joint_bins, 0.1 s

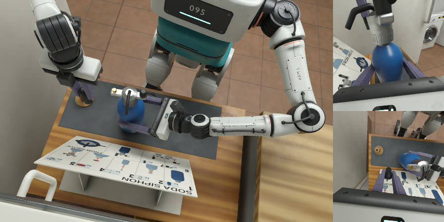R joints 117 39 -97 88 -69 100 -138, 482 -205 258, -1 1 -100, -14 99 1, 24. L joints 76 36 -99 103 137 -20 112, 426 -100 107, 2 -93 -37, -100 -2 0, 93. Torso joints 306. Base. Camera 719 73 931, -38 -6 -92, -37 92 10

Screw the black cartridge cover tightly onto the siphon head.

133 124 133 127 133 133 118 0 128 128 128 128 128 128 128 172 128 128 128 128
